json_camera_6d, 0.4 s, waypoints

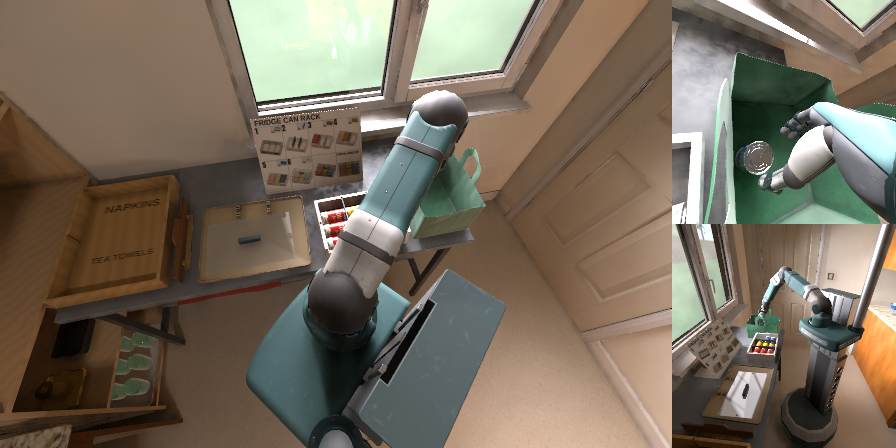R 324 -152 1039, -13 69 71, 51 -57 64, 70, tips 15 4 124, 21 89 125, 4 89 125. Base. Head -52 58. Camera 1742, 0 -53 -85
{"arm": {"position": [0.324, -0.152, 1.039], "rotation": [-0.848, -0.452, 0.278, 0.514, -0.567, 0.644], "gripper": 0.070, "thumb": [0.015, 0.004, 0.124], "index": [0.021, 0.089, 0.125], "middle": [0.004, 0.089, 0.125]}, "base": [0.000, 0.000, 0.000], "head": [-0.910, 1.014]}

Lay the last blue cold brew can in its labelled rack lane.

{"arm": {"position": [0.311, -0.137, 1.057], "rotation": [-0.858, -0.438, 0.269, 0.498, -0.578, 0.646], "gripper": 0.070, "thumb": [0.015, 0.004, 0.124], "index": [0.021, 0.089, 0.125], "middle": [0.004, 0.089, 0.126]}, "base": [0.000, 0.000, 0.000], "head": [-0.909, 1.014]}
